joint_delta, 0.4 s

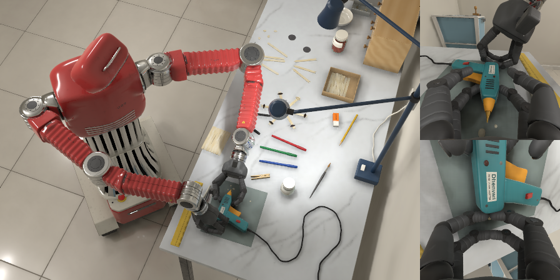R joints 110 -18 -83 33 83 -72 7, 718 200 11, 28 29 -92, 65 65 40, 0, tips 18 -9 130, 18 7 131, -18 5 129, -18 -5 129. L joints 110 79 -107 114 -25 5 -161, 642 273 35, 73 -64 -26, -66 -75 0, 60, tips 18 38 147, 18 -38 147, -18 -24 146, -18 23 146. Torso joints 178. Camera 1314 -70 1767, -46 20 -86, 41 91 -1

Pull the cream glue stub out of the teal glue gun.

R495512514469502510457499t500518487i500472475m500475480r500525480 L502501498500499500501501t500501500i500500500m500518494r500483494
